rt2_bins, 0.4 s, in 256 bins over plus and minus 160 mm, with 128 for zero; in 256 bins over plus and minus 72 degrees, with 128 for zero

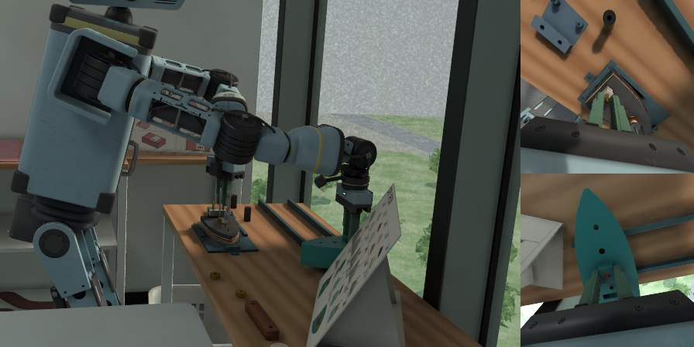R 624 -265 889, 0 0 -100, -15 99 0, 24. L 338 45 886, 0 0 -100, 61 -80 0, 13. Base. Camera 160 -1873 1394, 14 97 -21, 99 -13 6

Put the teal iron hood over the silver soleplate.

0 115 139 166 128 128 142 232 129 128 173 128 128 128 224 128 128 128
